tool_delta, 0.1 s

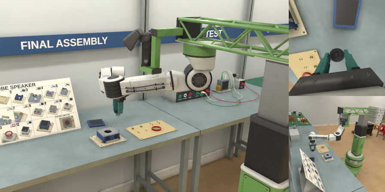R -138 648 1678, -1 100 1, -55 -1 83, 46. Base. Camera 732, 1 31 95, 100 -3 0

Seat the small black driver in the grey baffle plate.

R534462491501500500495 B500500500
